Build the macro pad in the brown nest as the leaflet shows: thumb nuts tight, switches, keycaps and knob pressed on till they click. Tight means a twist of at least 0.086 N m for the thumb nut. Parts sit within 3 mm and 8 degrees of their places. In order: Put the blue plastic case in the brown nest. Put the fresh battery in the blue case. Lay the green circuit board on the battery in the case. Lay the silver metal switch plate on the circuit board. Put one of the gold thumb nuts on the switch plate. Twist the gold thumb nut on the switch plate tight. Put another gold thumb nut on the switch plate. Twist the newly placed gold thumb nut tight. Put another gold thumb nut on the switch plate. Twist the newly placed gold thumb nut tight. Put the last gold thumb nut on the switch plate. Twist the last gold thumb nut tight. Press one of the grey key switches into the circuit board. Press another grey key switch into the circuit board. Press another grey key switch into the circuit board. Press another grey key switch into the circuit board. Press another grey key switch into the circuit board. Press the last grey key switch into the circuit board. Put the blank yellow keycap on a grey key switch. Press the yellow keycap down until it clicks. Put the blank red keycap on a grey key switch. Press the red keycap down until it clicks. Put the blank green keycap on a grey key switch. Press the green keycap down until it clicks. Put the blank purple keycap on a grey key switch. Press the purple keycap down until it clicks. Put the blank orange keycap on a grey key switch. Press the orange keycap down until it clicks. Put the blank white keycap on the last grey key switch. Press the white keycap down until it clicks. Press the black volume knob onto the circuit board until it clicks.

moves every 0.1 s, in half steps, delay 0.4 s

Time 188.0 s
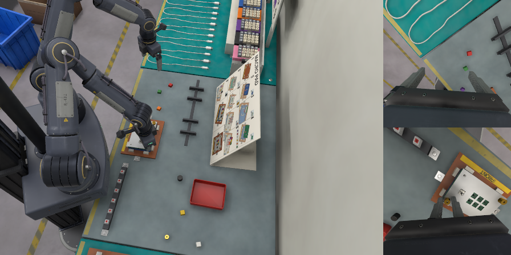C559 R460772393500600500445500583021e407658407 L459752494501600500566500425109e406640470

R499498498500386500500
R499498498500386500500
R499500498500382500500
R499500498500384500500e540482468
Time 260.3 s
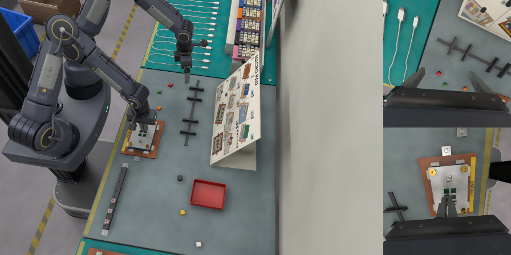C559 R456769411500600500401500516003e403656432 L498752479500600500518500402109e440641485

hold
R497504499
R497508499
R499512498
R499516498
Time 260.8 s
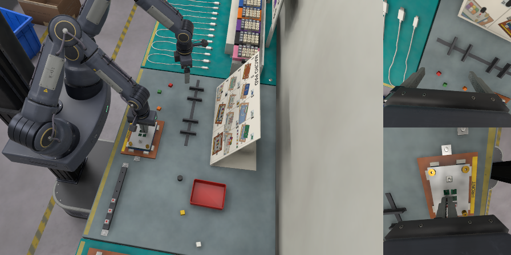C559 R456771411500600500401500516003e404657433 L498752479500600500518500402109e440641485

hold
hold
R497506499
R497500499499500498510
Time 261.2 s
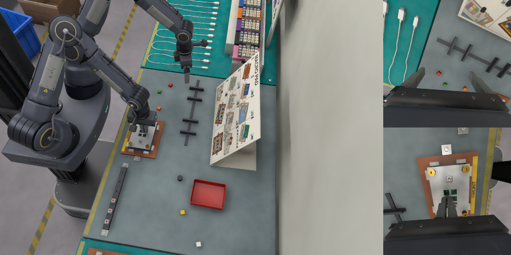C559 R456771412500600500401500516003e405657433 L498752479501600500518500402109e440640485

R497498499499500498507
hold
hold
hold
hold
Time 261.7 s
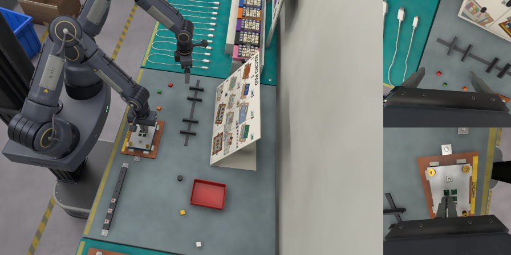C559 R456771412500600500401500516004e405657433 L498752479500600500518500402109e440641485

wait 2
R495468491
R492440480501500502503e473468487
R482450451e485466476
R473474422500500500500e506466463
R469492406e522468455
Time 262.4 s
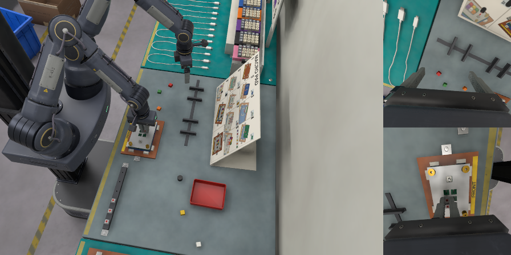C559 R456771412500600500401501516010e404657433 L498752479500600500518500402109e440641485

R469498404e529472451
R465500401e533474445
R467500405e535476441
R467498405e537478436
